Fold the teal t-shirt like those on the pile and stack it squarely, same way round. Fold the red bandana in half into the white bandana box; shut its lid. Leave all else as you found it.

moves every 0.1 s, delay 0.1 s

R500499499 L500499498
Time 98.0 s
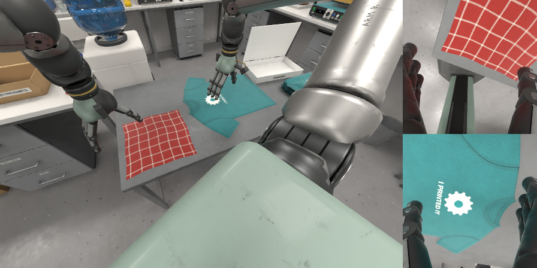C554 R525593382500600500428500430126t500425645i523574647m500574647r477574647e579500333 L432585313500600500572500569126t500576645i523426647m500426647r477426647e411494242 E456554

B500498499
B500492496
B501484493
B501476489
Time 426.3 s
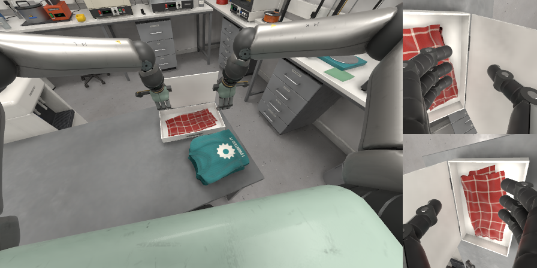C555 R526607376490590543521544413086t500448645i523551647m500551647r477551647e597521316 L451613380489587549481450584047t500533645i523469647m500468646r477468647e408523298 E490555

R531481469502500500500t500487500i500511500m500511500r500511500e536494475 L500476501506500501500
R532483469503500501500t500488500i500511500m500511500r500511500e536500473 L499476502506500501500
R531486469t500488500i500511500m500511500r500511500e536504472 L499478502506500501500
R532488470502500500500t500488500i500509500m500509500r500508500e535507470 L499479503506500501500
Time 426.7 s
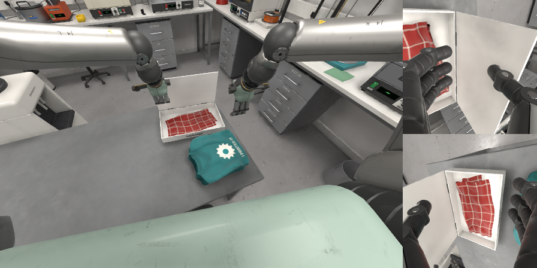C555 R540601363489588546521547414114t500434645i523566647m500566647r477566647e614520304 L451603382488582556482442580047t500533645i523469647m500468646r477468647e407518296 E490555

R529491472502500500500t500490500i500508500m500508500r500507500e531510471 L498481503505499501500
R527493474t500494500r500505500e529513472 L498483503504499501500
R524496478501500500500e523513475 L498485502504500501500
R519498482i500501500 L498488502503500501500
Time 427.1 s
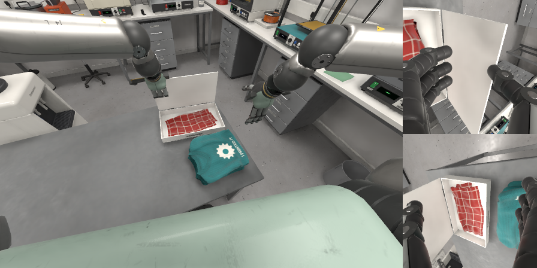C555 R553598353489587549520550416126t500424645i523574647m500574647r477574647e627526291 L450596384486577562482437575047t500533645i523469647m500468646r477468647e407515295 E490555

R510498488 L498493501502500501500
hold
R499500499
hold
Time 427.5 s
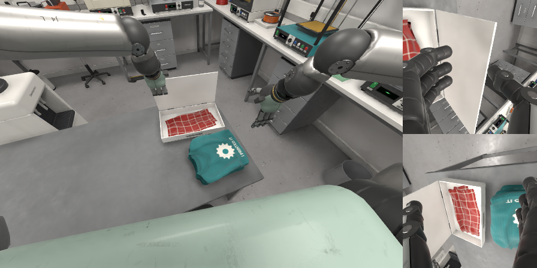C555 R555598350489586549520550416126t500424645i523574647m500574647r477574647e630528287 L450594384485576563483435574047t500533645i523469647m500468646r477468647e407514295 E490555

hold
hold
hold
L499499498
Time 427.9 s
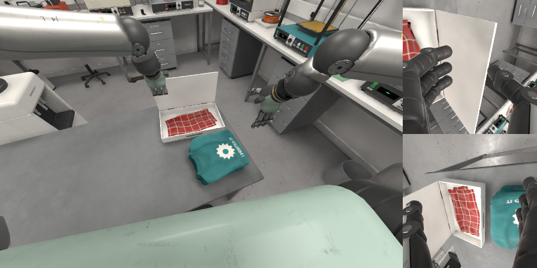C555 R555598350489587549520550416126t500424645i523574647m500574647r477574647e630528287 L450594384485576563483435574047t500533645i523469647m500468646r477468647e407514295 E490555

L499499498
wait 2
L498499506
L496500513
L495502516
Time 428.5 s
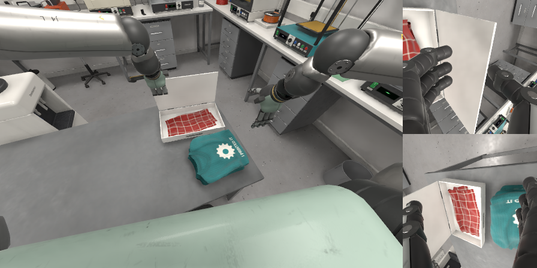C555 R555598350489587549520550416126t500424645i523574647m500574647r477574647e630528287 L450594386485576563483435574047t500533645i523469647m500468646r477468647e408515295 E490555

L495503517
L496507516
L496511513499500499500
L497515507
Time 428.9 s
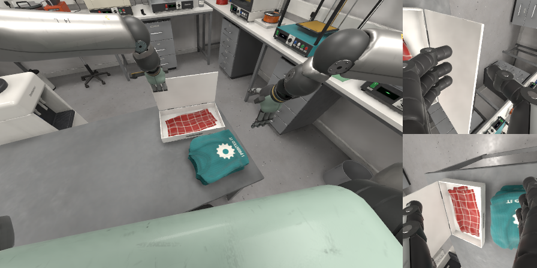C555 R555598350489587549520550416126t500424645i523574647m500574647r477574647e630528287 L448597394485577562483436575047t500533645i523469647m500468646r477468647e410519298 E490555

L498517502499500499500
L499516499499500500500
L499513499499500500500
L500506499
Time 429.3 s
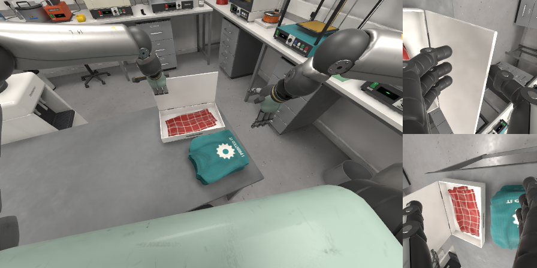C555 R555598350489587549520550416126t500424645i523574647m500574647r477574647e630528287 L448604395486578561482438576047t500533645i523469647m500468646r477468647e411523299 E490555

hold
L499499498
hold
hold
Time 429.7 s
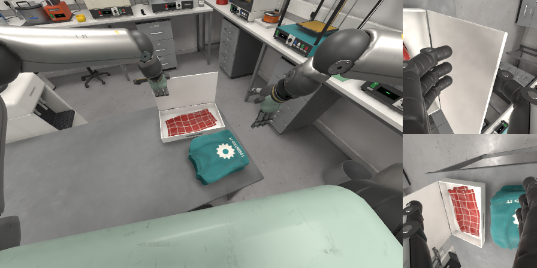C555 R555598350489587549520550416126t500424645i523574647m500574647r477574647e630528287 L448605395486578561482438576047t500533645i523469647m500468646r477468647e411523300 E490555

hold
L499499500
L498500500
hold
hold
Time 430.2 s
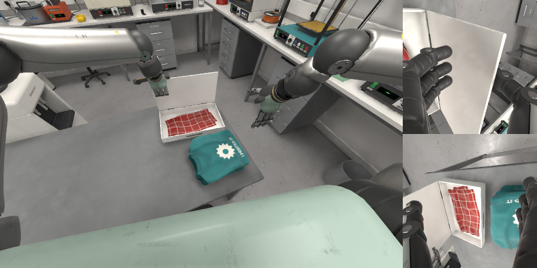C555 R555598350489587549520550416126t500424645i523574647m500574647r477574647e630528287 L447605395486578560482438576047t500533645i523469647m500468646r477468647e411523300 E490555

hold
L500496494t500496500i500504500m500503500r500503500
L501493489t500495500i500506500m500507500r500507500
L502494487t500495500m500510500r500510500e498494497
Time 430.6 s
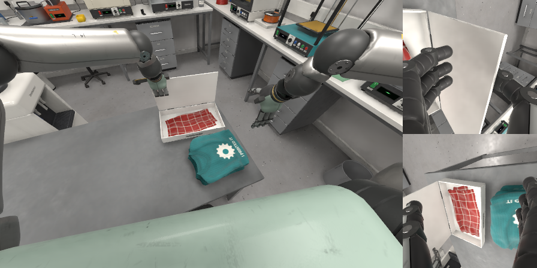C555 R555598350489587549520550416126t500424645i523574647m500574647r477574647e630528287 L447604393486578561482438576043t500531645i523472647m500471646r477471647e409522299 E490555

L503498485t500501500i500506500m500505500r500505500e499494497
L503500483i500505500m500505500r500505500
L503501482t500495499i500502499m500500499r500501500
L503502481501500500500t500486497i500504499m500504499r500504499
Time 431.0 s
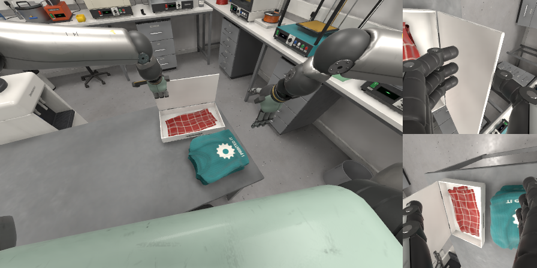C555 R555597350489587549520550416126t500424645i523574647m500574647r477574647e630527287 L449604387486578561482438576037t500532645i523477647m500477646r477478647e408520297 E490555

L504503479t500477493i500508497m500507498r500508497
L504504478502500500500t500475490i500510496m500510497r500510496
L504505479502500501500t500484494i500506498m500507498r500506498
L504506479502500501500t500509504i500495502m500495502r500495502
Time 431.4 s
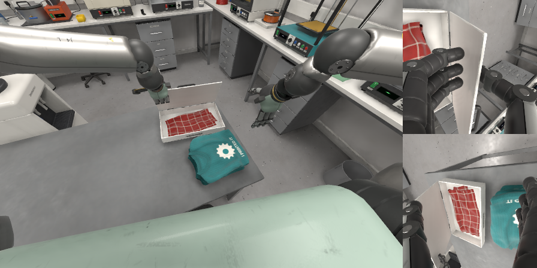C555 R556597350489587549520550416126t500424645i523574647m500574647r477574647e630528287 L451606379486577563483436575006t500509638i523486643m500486643r477486643e406519296 E490555

L504507478503500500500t500517507m500493503r500493503
L503509479503500500500t500518508
L503510480503500501500t500512504i500497501r500497501
L504512480504500501500t500507503e505503504
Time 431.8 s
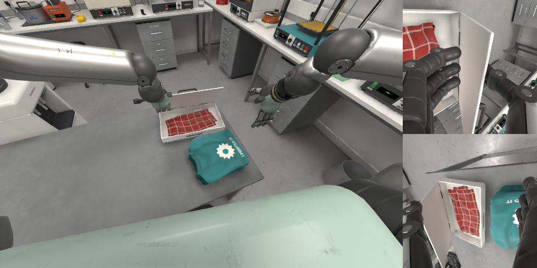C555 R555597350489587549520550416126t500424645i523574647m500574647r477574647e630528287 L453610370485573566483432572030t500528647i523479646m500479646r477480646e405521296 E490555

L504513480504500501500t500503501
L503513482504500501500t500499499
L503515483504500501500t500497499
L503515484505500501500t500495498
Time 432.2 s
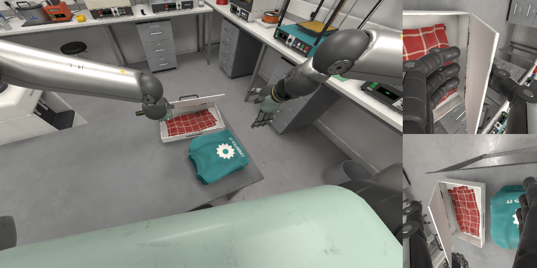C555 R555598350489587549520550416126t500424645i523574647m500574647r477574647e630528287 L455616363484569571485428567033t500530647i523479646m500479646r477479646e407523298 E490555

L502515484505500501500t500495498
L502515486504500501500t500494498
L502515488504500501500t500494498
L502515488504499501500t500495499
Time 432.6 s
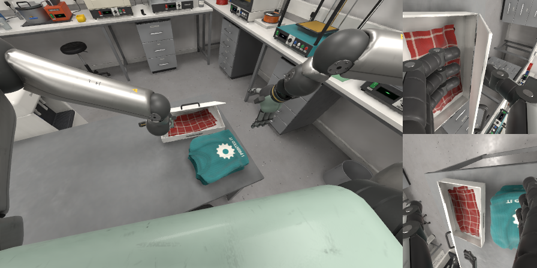C555 R555598350489587549520550416126t500424645i523574647m500574647r477574647e630528287 L456623357483564575486423562028t500525645i523479646m500479646r477479646e412528302 E490555

L502515489503500501500t500496499
L501514491503500500500e512511506
L500514491503500500500t500497500
L501513492
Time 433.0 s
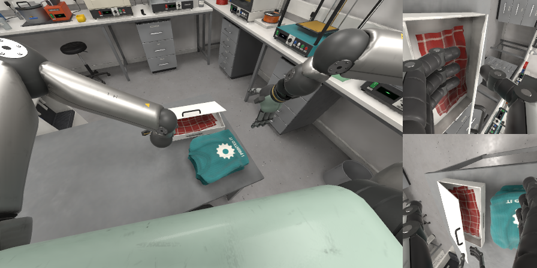C555 R555597350489587549520550416126t500424645i523574647m500574647r477574647e630527287 L457629354483560578487420559025t500522644i523479646m500479646r477479646e417533305 E490555

L501512493501499501500
L500510494502499500500t500500501
L501509495t500501500
L500506496
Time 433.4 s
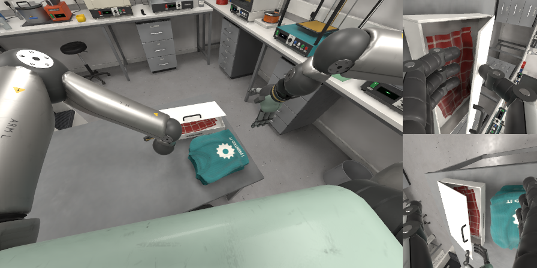C555 R555597350489587549520550416126t500424645i523574647m500574647r477574647e630527287 L458634352482559579486419557024t500521645i523479646m500479646r477479646e421538307 E490555

Lt500501500
Lt500501500
hold
Lt500502500i500499500m500498500r500498500
L500500497498500500500t500506500i500495500m500495500r500495500
L500501495496500500500t500507500i500494500m500493500r500494500
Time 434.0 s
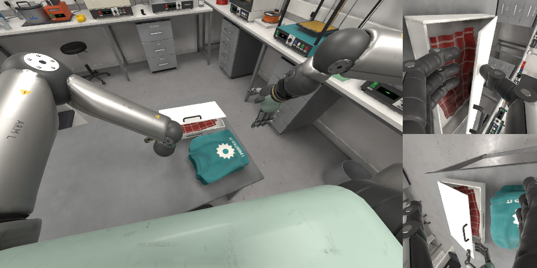C555 R555597350489587549520550416126t500424645i523574647m500574647r477574647e630527287 L458635351482559579486419557027t500523645i523478646m500478646r477478646e421539307 E490555

L500502494494500499500i500495500m500495500r500495500
L500503494492500498500
L500504494491500497500
L501504493490500497500
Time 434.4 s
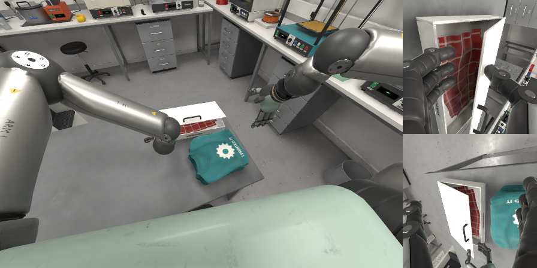C555 R555597350489587549520550416126t500424645i523574647m500574647r477574647e630527287 L458636349483567573485426565039t500529645i523473646m500473646r477473646e416537305 E490555

L501506493488500497500
L501507494486501497500e485495494
L501508495486501497500
L500508496487500497500
